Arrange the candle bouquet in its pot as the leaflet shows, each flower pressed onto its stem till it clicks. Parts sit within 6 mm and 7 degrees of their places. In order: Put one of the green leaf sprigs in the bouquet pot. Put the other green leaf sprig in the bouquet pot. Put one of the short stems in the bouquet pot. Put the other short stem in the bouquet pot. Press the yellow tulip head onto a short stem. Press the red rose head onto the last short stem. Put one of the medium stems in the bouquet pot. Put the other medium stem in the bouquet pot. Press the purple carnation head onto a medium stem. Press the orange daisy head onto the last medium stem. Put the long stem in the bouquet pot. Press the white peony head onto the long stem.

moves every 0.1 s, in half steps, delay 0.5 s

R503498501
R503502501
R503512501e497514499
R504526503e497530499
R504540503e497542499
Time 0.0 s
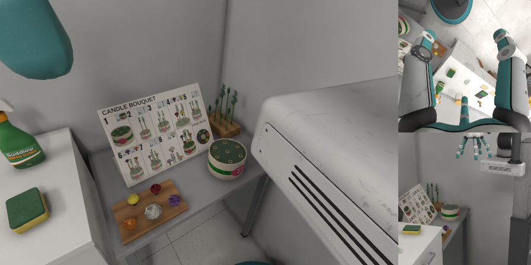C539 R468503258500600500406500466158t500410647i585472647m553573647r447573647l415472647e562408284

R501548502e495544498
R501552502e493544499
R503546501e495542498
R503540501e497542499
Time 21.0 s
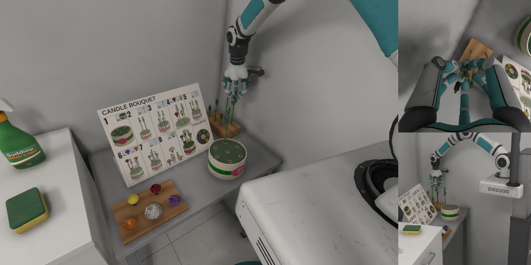C539 R544602452511598514402513485034t500475646i524492646m514520646r485520647l476492646e558483361

Rt500505500i496501500r503496500l504502500
Rt500505500i496501500m497496500r503496500l504502500
Rt500505500i496501500r503496500l504502500
Rt500505500i496501500m497497500r503496500l505501500
Rt500500499i495502500m497496500r501499500l505501500
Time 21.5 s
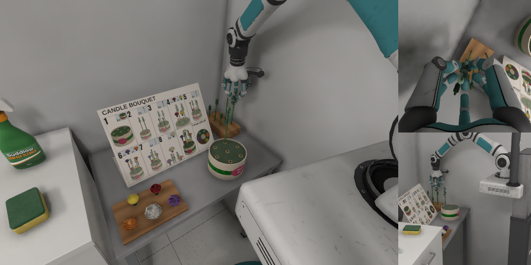C539 R544603452511598514402513485031t500477646i523493646m514519646r486519647l477492646e558484361

Rt500499500m497496500l501500500
Ri495502500m500499500
Rt500504499i496501498m497496498r504494497l506502497
Rt500510495i488504492m492489492r509487492l515505492
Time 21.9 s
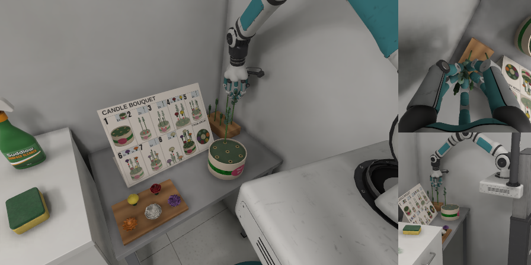C539 R544603452511598514402513485020t500483647i518494646m511515646r489515647l482494647e558484361

R504498498t500513493i484505489m489485489r512484489l520507489
R504488498
R502476499m490487490l518506489
R501462497r510485489
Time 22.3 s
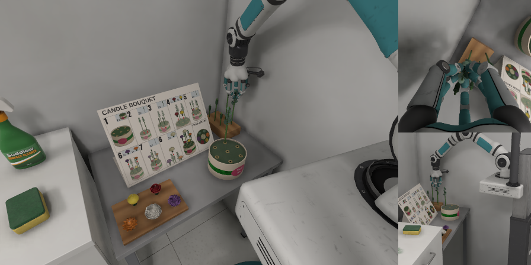C539 R544602452511598514402513485018t500482647i515495647m509513647r490515648l483494648e558484361

R501456497i486505491r508486490
R502448499
R499446498
R494434497
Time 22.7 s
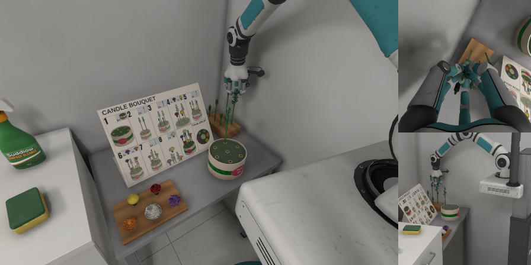C539 R544601452511598514402513485014t500484646i513495646m509511646r491513647l485495647e558483361

R486426491
R472416481
R459416469498500501500
R446426456m491489492r507486491l518506489
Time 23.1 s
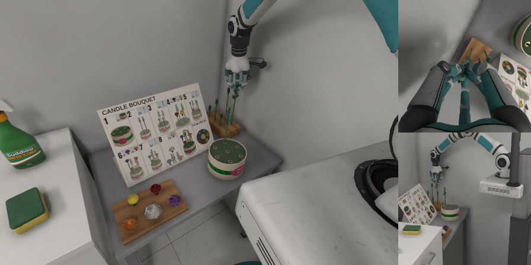C539 R544592452511598514402513485012t500485646i513496645m508510645r493512646l485495647e559479358

R438440442t500513492i484505490m490487490r508484489l520507487
R438458429t500511493i487504492m491489492r507486491l518506489
R442472420498500501500t500512493i486505491m491488491r508485490l519506488
R451488410t500511494i487504492m491489492r507485491l518506489
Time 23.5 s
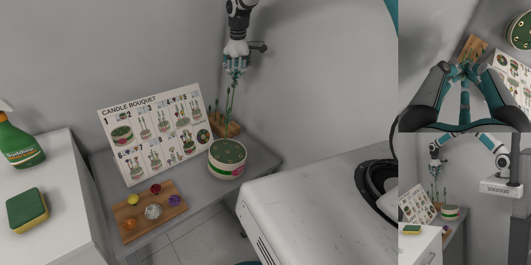C539 R540576450511598514402513485012t500485646i513496645m508510645r493512646l485495647e559472353

R461500403t500513493i484505490m490487490r508483489l520507487
R474510398t500511494i487504492m491489492r507485491l518506489
R484518400496498502500t500513492i485505490m490487490r508483489l520507486
R496528405t500514492i484505490m490486490l522507486
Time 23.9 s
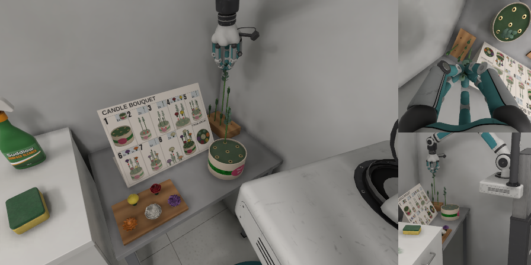C539 R527565437511599514402513485012t500485646i513496645m508510645r492512646l485495647e555463342

R505534414t500515491i482506488m488484488r510481487l524508484
R510536429t501516490i481506487m488483486r511480485l525508483
R512534449
R511530469
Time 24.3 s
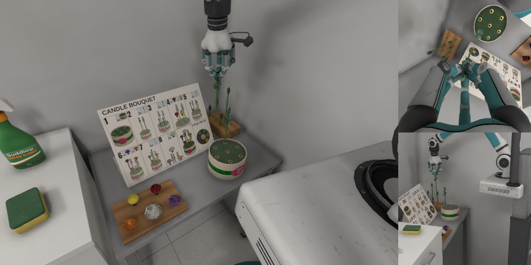C539 R518566416510599513402512485012t500485646i513496645m508510645r492512646l485495647e554456330

R508522485
R505512493
Rt501511494i487503493m492489492r506485491l518506488
Rt501511494
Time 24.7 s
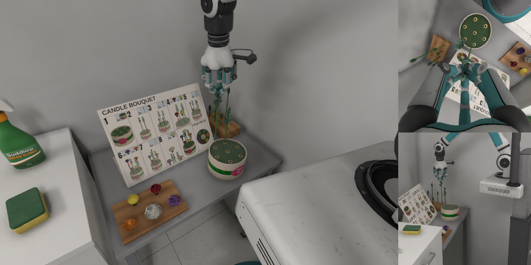C539 R519573400510599512402512484012t500485646i512496645m508510645r492512646l486495647e556451322

Rt501511494
Rt501512493l519506488
hold
R502500499
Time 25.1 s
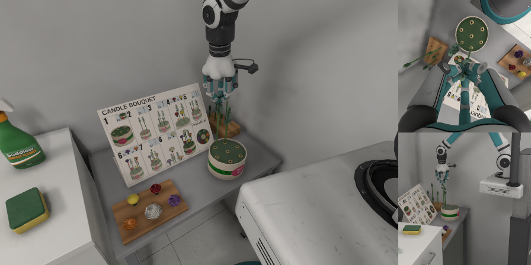C539 R520578397510599512402511484012t500485646i512496645m508510645r492512646l486495647e555451322

R502504499
R501508497
R501510497503500501500
R501510497504500503500
R501510497
